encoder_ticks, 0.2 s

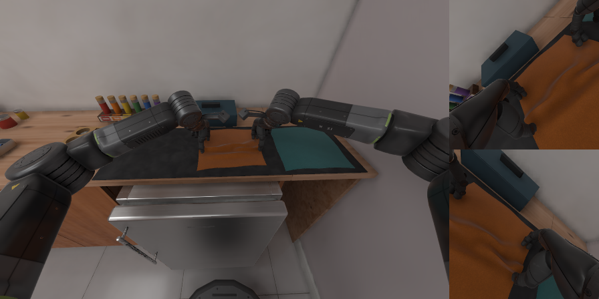R joints 107 35 -99 90 -110 66 -123, 611 -135 24, -5 0 -100, 100 7 -5, 62, tips 15 8 124, 24 85 126, 6 86 125, -10 40 66, -21 39 60. L joints 90 27 -75 91 55 -83 56, 598 80 25, -5 1 -100, -100 8 5, 62, tips 15 -8 124, 24 -85 125, 6 -85 125, -10 -40 66, -22 -39 60. Torso joints 207. Base. Head 0 36. Camera 147 0 415, 73 0 -68, 0 -100 0
3261,2441,926,3072,791,2799,653,62,15,8,124,24,85,126,6,86,125,-10,40,66,-21,39,60,3075,2357,1196,3080,2675,1108,2685,62,15,-8,124,24,-85,125,6,-85,125,-10,-40,66,-22,-39,60,207,0,0,2048,2047,2452

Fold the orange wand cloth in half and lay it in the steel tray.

3258,2441,925,3072,788,2797,655,63,15,8,124,24,86,126,6,86,126,-10,40,66,-21,39,60,3071,2357,1194,3081,2671,1111,2687,62,15,-8,124,24,-85,125,6,-86,125,-10,-40,66,-21,-39,60,207,0,0,2048,2049,2452
